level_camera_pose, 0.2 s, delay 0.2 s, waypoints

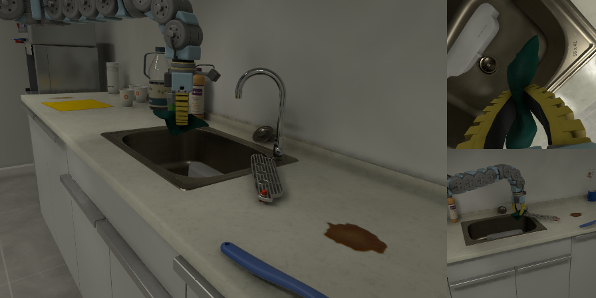R -101 196 849, 0 100 0, 7 0 -100, 5. Base. Camera 467, 2 30 95, 100 -5 0
R475549462500600500507500400005 B500500500

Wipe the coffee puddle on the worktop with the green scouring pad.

R475549462500600500507500400007 B500462500
